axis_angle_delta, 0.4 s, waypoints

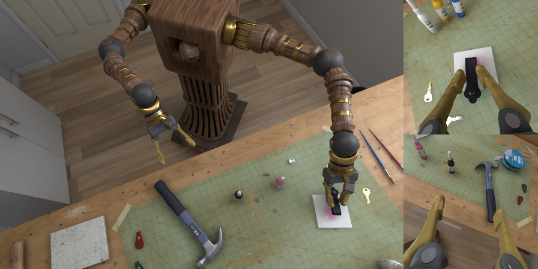R 584 200 163, 40 60 -69, 83 -56 0, 100. L 507 729 52, 58 33 -75, 50 -87 0, 22. Camera 754 441 861, -33 -25 -91, -41 91 -10

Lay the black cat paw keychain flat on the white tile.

right position: 0.0 0.0 0.0
left position: 2.8 1.2 -2.0; rotation: 0.11 -0.30 0.95 0.7; gripper: 2.0
